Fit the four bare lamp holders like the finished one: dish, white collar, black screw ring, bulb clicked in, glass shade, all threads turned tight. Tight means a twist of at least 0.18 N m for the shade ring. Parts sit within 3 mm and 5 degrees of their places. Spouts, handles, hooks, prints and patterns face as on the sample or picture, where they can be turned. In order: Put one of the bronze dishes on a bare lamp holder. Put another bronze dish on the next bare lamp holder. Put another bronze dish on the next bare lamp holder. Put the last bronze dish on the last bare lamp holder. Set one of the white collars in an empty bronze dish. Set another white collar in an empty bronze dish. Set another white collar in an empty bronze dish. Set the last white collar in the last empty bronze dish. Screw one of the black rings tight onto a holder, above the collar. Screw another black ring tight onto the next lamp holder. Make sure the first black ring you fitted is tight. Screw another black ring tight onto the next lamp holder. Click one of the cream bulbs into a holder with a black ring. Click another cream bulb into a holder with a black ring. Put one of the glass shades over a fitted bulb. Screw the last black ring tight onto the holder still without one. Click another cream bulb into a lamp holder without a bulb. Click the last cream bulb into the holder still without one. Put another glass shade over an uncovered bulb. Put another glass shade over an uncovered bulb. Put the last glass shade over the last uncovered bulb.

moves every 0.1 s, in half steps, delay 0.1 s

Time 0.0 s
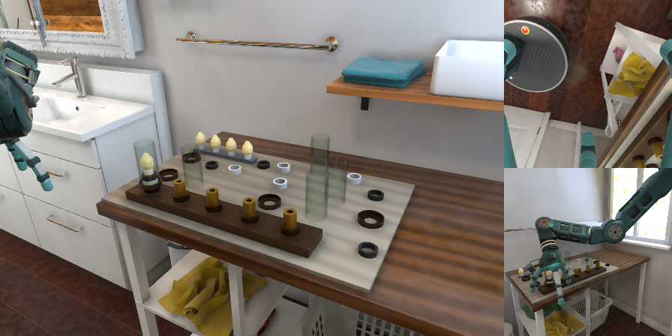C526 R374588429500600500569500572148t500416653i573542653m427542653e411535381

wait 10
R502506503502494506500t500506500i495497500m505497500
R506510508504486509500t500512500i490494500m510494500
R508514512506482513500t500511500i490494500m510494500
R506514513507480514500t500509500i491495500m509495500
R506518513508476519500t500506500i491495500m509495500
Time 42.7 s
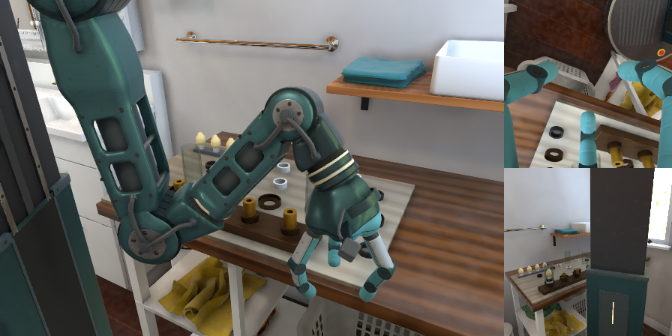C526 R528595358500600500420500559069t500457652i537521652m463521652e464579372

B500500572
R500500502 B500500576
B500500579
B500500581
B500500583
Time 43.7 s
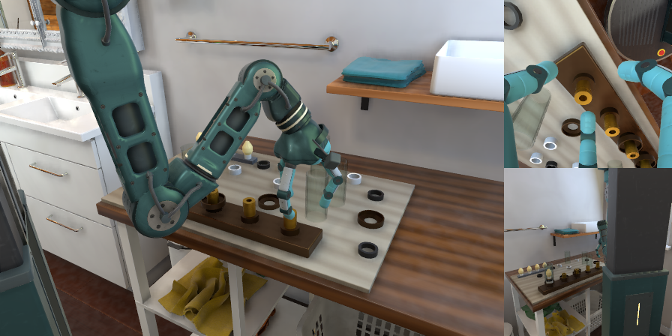C526 R520595414500600500400500503069t500457652i537521652m463521652e459579388

B500500573
B500500569
B500500563
B500500557
B500500550
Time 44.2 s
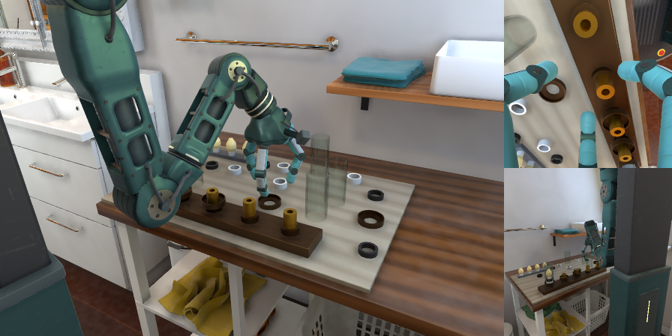C526 R508595433500600500402500479069t500457652i537521652m463521652e454579394

B500500543
R501500499 B500500535
B500500526
B500500517
R501500499 B500500509
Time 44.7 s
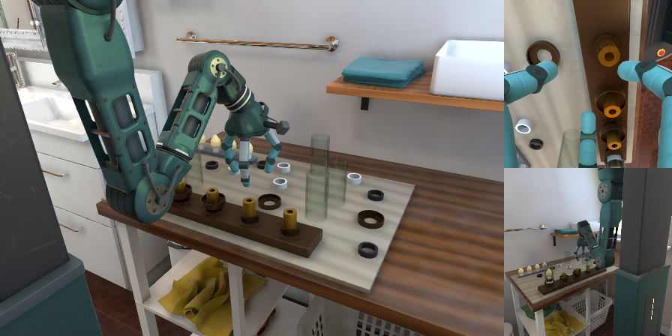C526 R496595445500600500407500462069t500457652i537521652m463521652e451579397

hold
hold
hold
E493500
E473500
E444500
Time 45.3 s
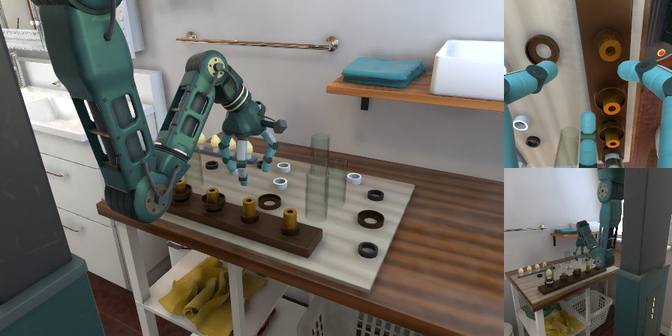C526 R495595446500600500408500461069t500457652i537521652m463521652e451579397

E412500
E383501
E360501
E345501
E340501
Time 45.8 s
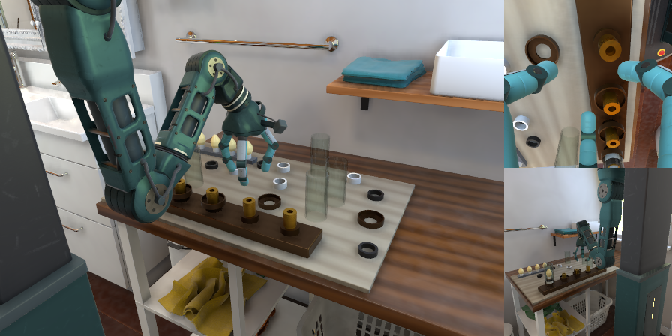C526 R495595446500600500408500461069t500457652i537521652m463521652e451579397

E344501
E357501
E378500
E406500
E440500
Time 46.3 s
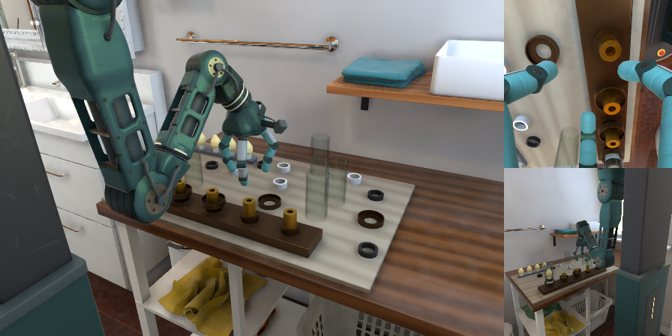C526 R495595446500600500408500461069t500457652i537521652m463521652e451579397

hold
hold
hold
hold
hold
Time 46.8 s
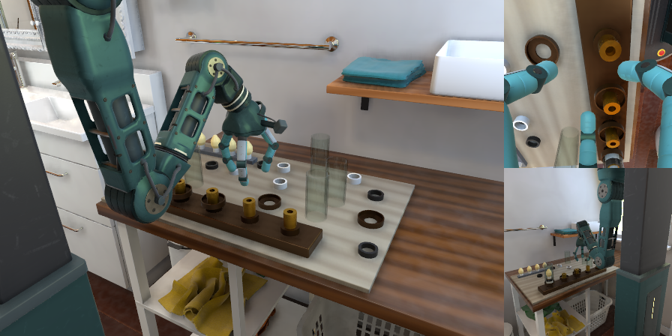C526 R495595446500600500408500461069t500457652i537521652m463521652e451579397

hold
R505506509500504500500
R511510517500512500500
R512512521500522500500
R513514523500528500500
R514516522500534500500
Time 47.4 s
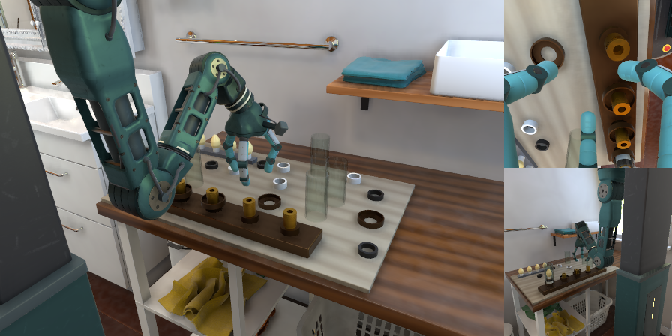C526 R497596448500600500405500469069t500457652i537521652m463521652e452579399

R514516522502536499500
R513518520502538499500
R514520522500538500500
R516524521500538500500
R516528521500536500500
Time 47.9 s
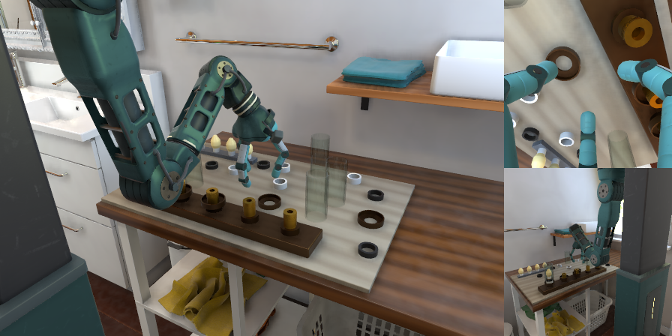C526 R501601454500600500400500502069t500457652i537521652m463521652e455578406

R517532519500536500500
R519532521500536500500
R519534521500532500500
R517534519499526498500
R513530513500518500500
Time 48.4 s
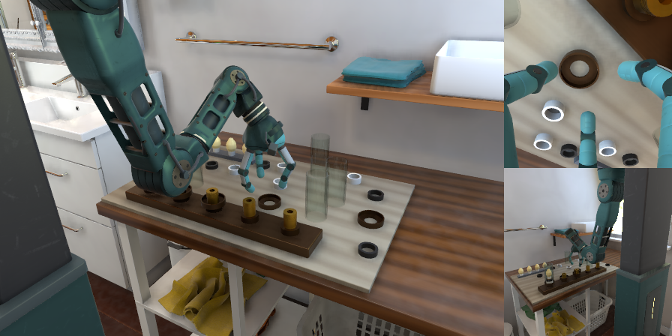C526 R505610460500600500406500534069t500457652i537521652m463521652e459575412

R506526508500510500500
R502516503
hold
hold
hold
